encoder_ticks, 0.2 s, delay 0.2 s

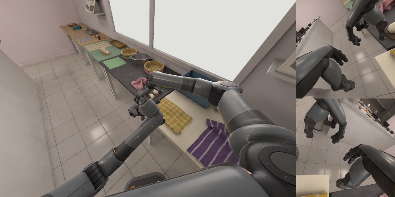R joints 63 45 -69 80 107 -56 -54, 603 -78 893, -1 -1 -100, 2 100 -1, 60, tips 17 8 124, 27 85 124, 6 85 125, -13 41 67. L joints 22 -2 -52 93 -22 -110 89, 490 -22 896, 0 0 -100, -76 -65 1, 61, tips 17 -8 123, 27 -85 125, 6 -85 125, -13 -40 66. Torso joints 704. Base. Camera 128 -15 1458, 66 -14 -74, -20 -98 0
2762,2562,1265,2956,3261,1408,1433,60,17,8,124,27,85,124,6,85,125,-13,41,67,2297,2023,1462,3105,1795,799,3062,61,17,-8,123,27,-85,125,6,-85,125,-13,-40,66,704,0,0,2048

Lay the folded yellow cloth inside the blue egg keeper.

2762,2562,1265,2955,3261,1408,1433,60,17,8,124,27,85,124,6,85,125,-13,41,67,2297,2024,1462,3106,1795,799,3061,61,16,-8,124,27,-85,124,6,-85,125,-13,-40,66,704,0,0,1894
